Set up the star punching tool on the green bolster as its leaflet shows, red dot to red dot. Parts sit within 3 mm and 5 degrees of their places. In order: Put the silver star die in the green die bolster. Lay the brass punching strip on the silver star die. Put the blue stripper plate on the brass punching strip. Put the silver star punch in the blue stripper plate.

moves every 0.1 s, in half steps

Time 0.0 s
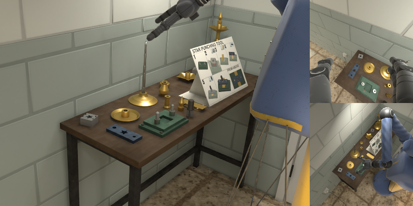C524 R503568578427566519520493598152t500408677i515590678m485590678e568460655

R501498498
B498502499
B495509496
B490518491
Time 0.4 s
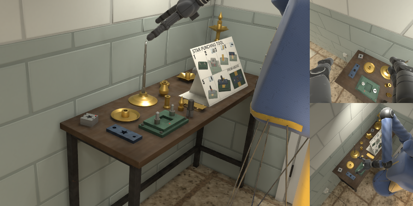C524 R503568577428566519520494598152t500408677i515590678m485590678e568460653

B484527487
B479535484
B475543480
B471549477
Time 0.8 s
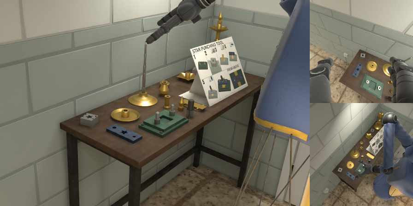C524 R504568565429566524525493596152t500408677i515590678m485590678e572460640

B469554475
B467557473
B466558472
B466559472
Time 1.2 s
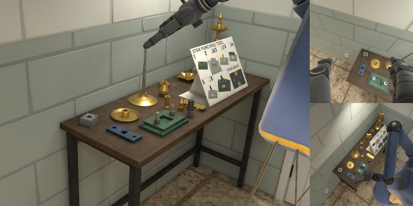C524 R504568549431566529533493594152t500408677i515590678m485590678e578460619

B467558473
B468555475
B470551477
B474545479
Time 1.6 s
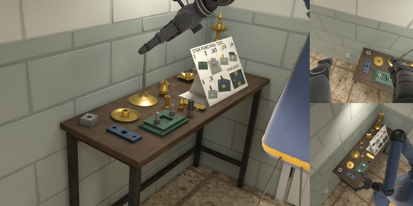C524 R502568533433566534540493591152t500408677i515590678m485590678e582460597

B478538482
B482529487
B487520491
B493512494
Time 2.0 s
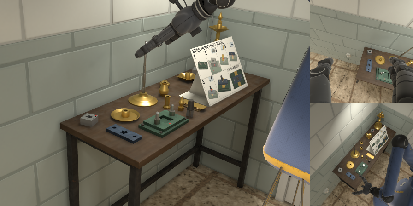C524 R501568525435566537544493590152t500408677i515590678m485590678e583460585

hold
hold
hold
hold
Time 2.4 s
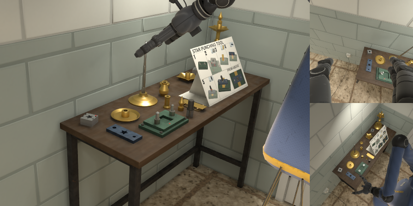C524 R501568526435566537544493590152t500408677i515590678m485590678e583460584

hold
hold
hold
hold
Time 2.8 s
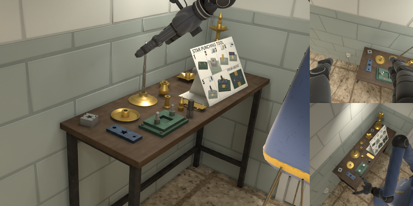C524 R501568525435566537544493590152t500408677i515590678m485590678e583460584

R494508506497498499500t500507500i500493500m500493500e512494509
R488518515492496498500t500512500i500488500m500488500e526486519
R477532528482494497500t500511500i500489500m500489500e534492554
R465546543475490497500t500509499i500490499m500490499e526524604
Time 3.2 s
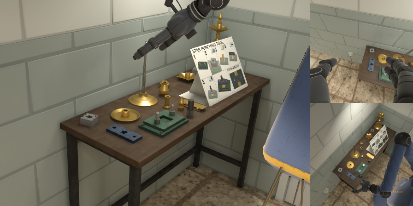C524 R497574530435570529541500591136t500420677i515578679m485578679e588458588

R457558555469486500500t500507499i500489499m500489499e509570652
R452568563468484506500t500506500i500489500m500489500e502602675
R450572564471486513500t500506500i500488500m500488500e504618669
R451574558477488519500t500507500i500487500m500487500e506626651
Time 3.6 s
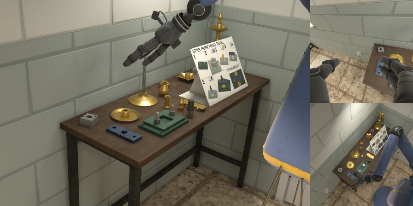C524 R486589543429570508531522592114t500428677i515564678m485564678e589476619

R452574556485490518500t500508500i500488500m500488500e502622621
R452572556495494515500t500508500i500488500m500488500
R449574555502498511500t500509500i500489500m500489500
R448576556506502506500t500509500i500495500m500495500
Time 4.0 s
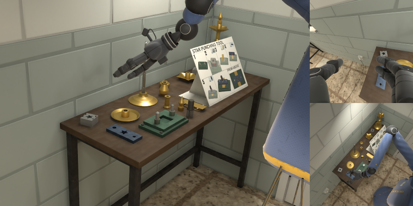C524 R475605555423564504526527593089t500438677i515550678m485550678e587497638

R446574557508502502500t500510500i500496500m500496500e482568528
R446572557510502496500t500510500e480566522
R449570558508504486500t500498500i500499500m500499500e474572516
R449570558509504476500t500502500i500495500m500495500
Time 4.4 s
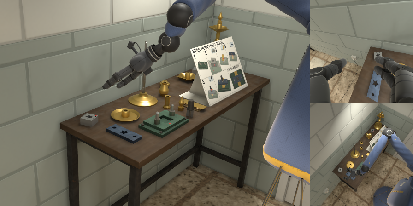C524 R464621568428569509530519593081t500445677i515548678m485548678e582511642

R445568555506502468500t500503500i500499500m500499500
R445564553504502465500t500506500i500497500m500497500
R451560549500502462500t500511499i500494499m500494499
R452558548498502463500t500501500i500501500m500501500
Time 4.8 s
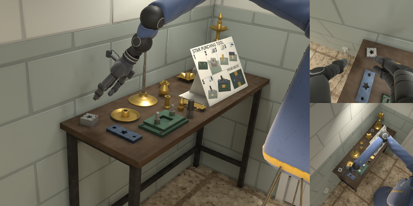C524 R453636580449585511534509593068t500453676i515543678m485543678e574519637

R456554543497500464500t500501500i500503500m500503500
R459550540496500463500t500497500
R462548538495500461500t500499500
R464546534494500464500
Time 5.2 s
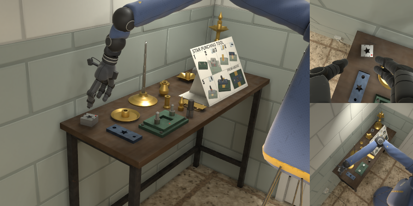C524 R445648589474596507535503593074t500451676i515547678m485547678e563527627

R470542528494500468500
R474538523494500471500
R480534517494500475500
R486534511496500482500
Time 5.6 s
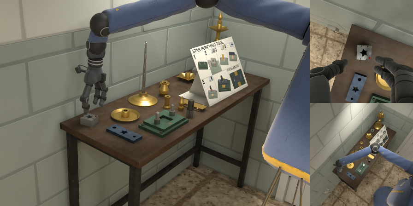C524 R440656594495600501536501593074t500451677i515547678m485547678e550536612

R491528505497500488500
R498524501499500491500
R500512500
R502504499
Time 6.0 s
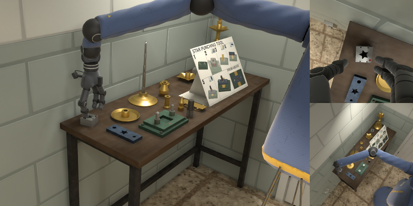C524 R439661595500600499535500593074t500451677i515547678m485547678e545542605

R503500501
hold
hold
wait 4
R502494496
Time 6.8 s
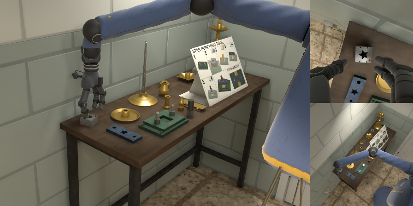C524 R439661595500600500535500593074t500451677i515547678m485547678e545542605

R504494495
hold
hold
hold
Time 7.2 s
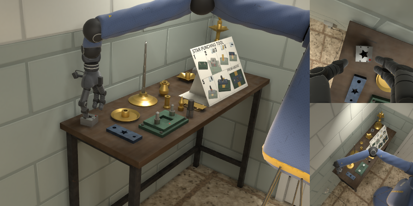C524 R439661595500600500535500593074t500451677i515547678m485547678e546542605

R497498502
R491500508
R487512513
R487524513500498500500
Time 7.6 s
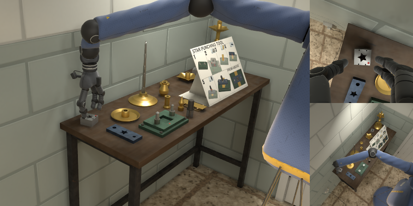C524 R437663597500600500535500594074t500451677i515547678m485547678e544544603

R491532508
R497530502
R502524499
R503516498
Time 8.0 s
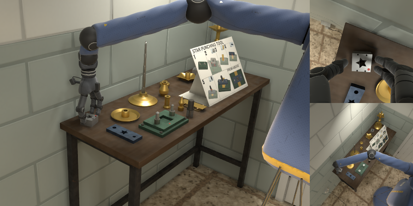C524 R436669598500600499535501594074t500451677i515547678m485547678e543549601

R503506498
R503502498
hold
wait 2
Rt500508500i500492500m500492500
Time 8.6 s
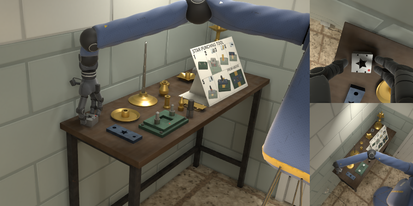C524 R436670598500600500535500594074t500451677i515547678m485547678e543550601

Rt500512500i500488500m500488500
Rt500512500i500488500m500488500
Rt500511500i500488500m500488500
Rt500505499i500496499m500496499
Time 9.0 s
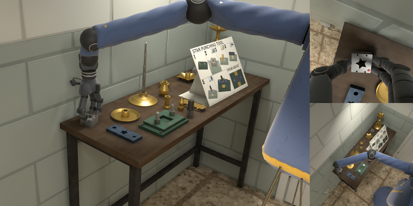C524 R436670598500600500535500594052t500462677i515537679m485537679e543550601

Rt500514496i500489497m500489497
R501498497t500525492i500482495m500482495
Rt500526492i500480495m500480495
Rt500528491i500478494m500478494
Rt500527491i500477494
Rm500477494
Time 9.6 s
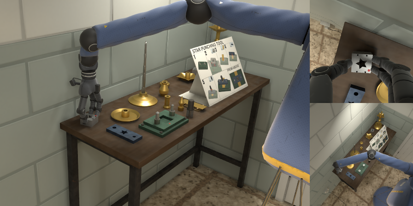C524 R436671598500600500535500594050t500464676i515536678m485536678e543550601

hold
hold
R503482498500504500500
R511466498500512500500
R537450503500528500500
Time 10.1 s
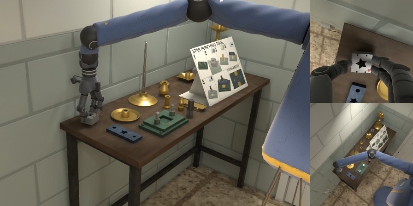C524 R437667598500600500541500591050t500464676i515536678m485536678e543548602

R569438505500546500500
R596440507500558500500
R606448507500562500500e570468605
R610456507500566500500e571460592
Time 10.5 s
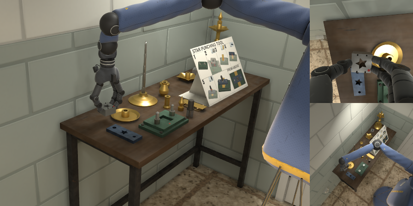C524 R457656599499600501575500566050t500464676i515536678m485536678e557539624

R608460504499566498500e568468580
R610462503499566498500e571464574
R611462504497564499500e572460566
R609460505496564498500e571466562
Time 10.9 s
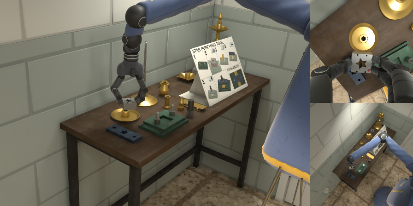C524 R481649601498600501597502522050t500464676i515536678m485536678e574529642

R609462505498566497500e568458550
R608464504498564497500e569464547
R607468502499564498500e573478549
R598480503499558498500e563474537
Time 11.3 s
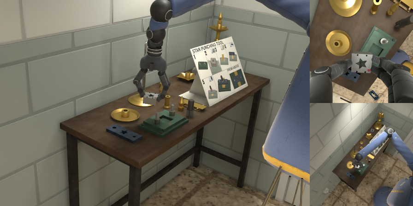C524 R504643602498600501597502475050t500464676i515536678m485536678e591522654

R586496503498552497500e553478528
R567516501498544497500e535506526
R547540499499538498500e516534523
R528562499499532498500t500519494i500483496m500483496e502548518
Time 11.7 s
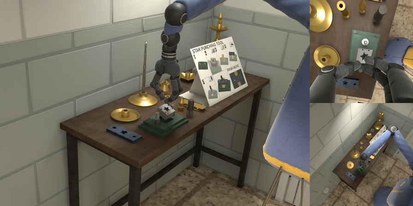C524 R517648603499600501584501446004t500489668i515516672m485516672e600521660

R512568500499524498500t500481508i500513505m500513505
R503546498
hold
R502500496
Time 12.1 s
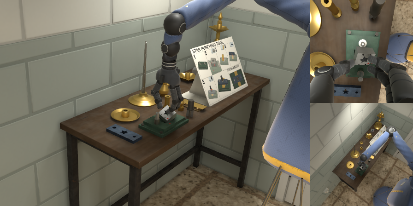C524 R517657603500600500580500439036t500470677i515528677m485529678e599528661

R501496497i500504501
Rt500498500i500504501m500502500
R501498497502502499500t500490500i500511500m500510500
R501498494508502497500t500485500i500515500m500515500
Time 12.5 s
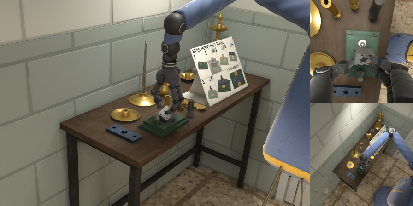C524 R518657603500600501579501439049t500463677i515536678m485535678e598528661

R499496491516504495500i500512500
R500496488523506495500e441468447
R502496487528508492500e425444420
R502496485532510492500e414434398
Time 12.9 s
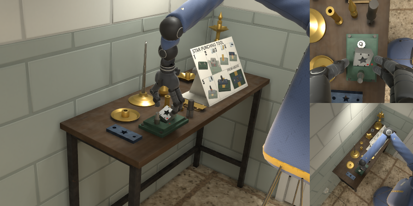C524 R518657601505598518576508436068t500454677i515545678m485544678e587521650

R502496485535510492500e409436383
R503496486535510492500e412444376
R503496489532508492500e419454376
R502498492529506494500e431476392
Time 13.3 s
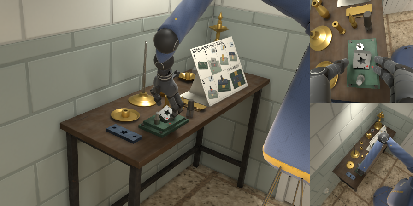C524 R519656600512592538573518434068t500454677i515545678m485545678e569508624

R502498492526506496500e444494413
R502498492521506496500e454496422
R500496493515504498500e464492431
R501498494511502498500e475490445
